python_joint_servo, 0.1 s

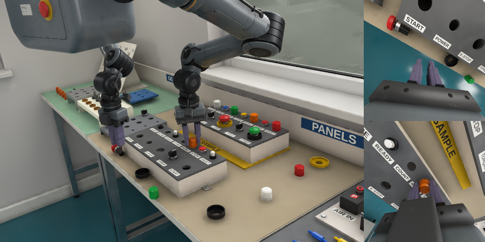R joints 58 19 -100 98 -72 -32 115, 323 -49 87, 0 1 -100, 78 -63 -1, 29. L joints 65 29 -126 127 -61 -46 9, 163 151 99, 0 0 -100, 10 -100 0, 18. Torso joints 588. Base. Camera -474 -803 601, 66 66 -37, 67 -73 -10
right.servo_j([1.014, 0.336, -1.743, 1.706, -1.264, -0.566, 2.004])
right.gripper.move(0.029)
left.servo_j([1.131, 0.509, -2.207, 2.221, -1.067, -0.805, 0.152])
left.gripper.move(0.018)
torso.move(0.588)
base.move(0.000, 0.000, 0.000)

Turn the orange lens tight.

right.servo_j([0.974, 0.346, -1.691, 1.698, -1.293, -0.592, 2.453])
right.gripper.move(0.023)
left.servo_j([1.131, 0.508, -2.206, 2.219, -1.066, -0.805, 0.151])
